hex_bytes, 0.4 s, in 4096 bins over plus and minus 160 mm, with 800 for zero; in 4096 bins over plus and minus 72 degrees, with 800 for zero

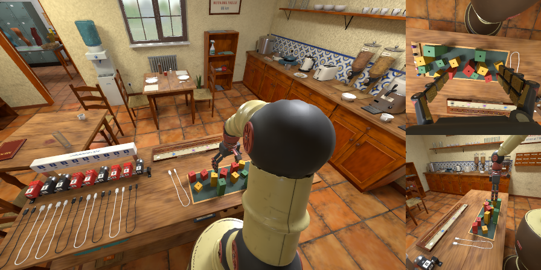R 130 679 475, 1 100 0, -92 0 -38, 124. Base. Camera 947, 0 68 73, 100 0 0

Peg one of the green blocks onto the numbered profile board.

95B93494D7FC7F48BA7EC800800800
